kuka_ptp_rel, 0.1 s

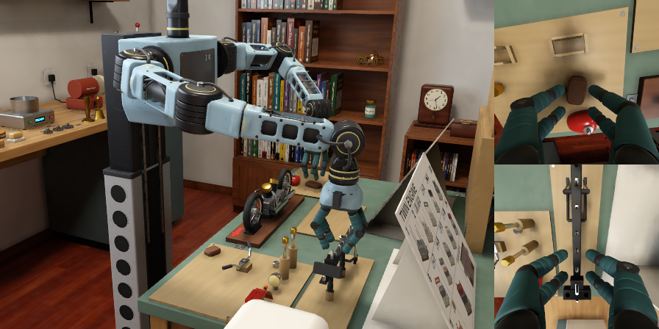R joints 80 32 -87 49 85 -83 17, 607 -310 920, 0 0 -100, 100 0 0, 24, tips 19 -20 131, 19 20 131, -19 22 131, -19 -21 131. L joints 89 73 -119 115 -103 63 -53, 379 308 855, 0 0 -100, -14 -99 0, 32, tips 19 24 131, 19 -24 131, -19 -25 131, -19 25 131. Torso joints 739. Base. Camera 803 -1242 1370, -38 88 -29, 91 40 2

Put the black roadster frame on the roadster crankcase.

R: PTP_REL {A1 -0.52, A2 -0.03, A3 0.06, A4 -0.02, A5 -0.19, A6 0.45, A7 0.03}
R: GRIP(22.1)
R: SET_index({index_x 0.0, index_y -2.3, index_z 0.0})
R: SET_middle({middle_x 0.0, middle_y -1.4, middle_z 0.0})
R: SET_ring({ring_x 0.0, ring_y 1.3, ring_z 0.0})
L: GRIP(32.7)
